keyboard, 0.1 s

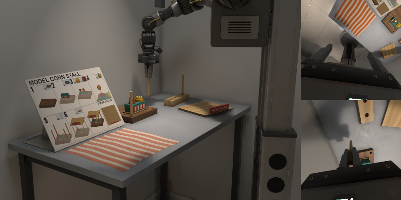R -10 344 1995, 0 100 0, 83 0 -56, 11. L 34 -26 1328, 0 100 0, 15 0 99, 110. Base. Camera 519, 0 23 97, 100 0 0

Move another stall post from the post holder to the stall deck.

R> a19 s12 x11
